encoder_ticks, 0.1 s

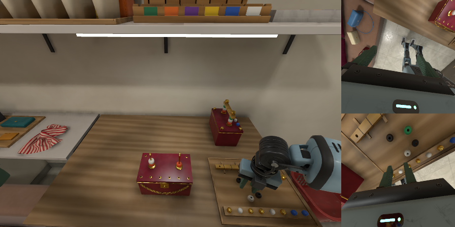R joints 81 71 -84 125 -108 79 -93, 352 -327 883, 0 0 -100, -52 -85 0, 30. L joints 132 69 -75 130 -56 112 -111, 289 301 1205, 0 0 -100, 0 -100 0, 110. Torso joints 475. Base. Head -7 37. Camera 152 -11 1409, 79 -10 -60, -12 -99 0
2966,2860,1089,3474,819,2949,985,30,3555,2835,1191,3530,1406,3319,783,110,475,0,0,2048,1969,2472

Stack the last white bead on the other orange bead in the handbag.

2933,2897,1078,3455,800,2901,960,30,3555,2835,1191,3529,1405,3320,783,110,475,0,0,2048,1968,2472
